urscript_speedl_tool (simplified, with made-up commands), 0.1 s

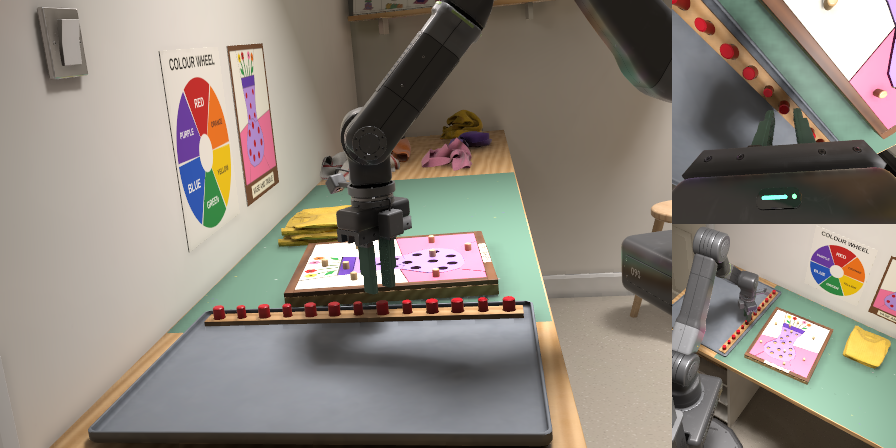R 30 357 1114, 0 100 0, 74 0 67, 27. Base. Camera 420, -2 23 97, 99 10 0

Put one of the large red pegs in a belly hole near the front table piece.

speedl(in_tool([-0.007, 0.006, 0.032, 0.00, 0.00, 0.00]), a=5)
rq_move(193)
set_base([0.000, 0.000, 0.00])
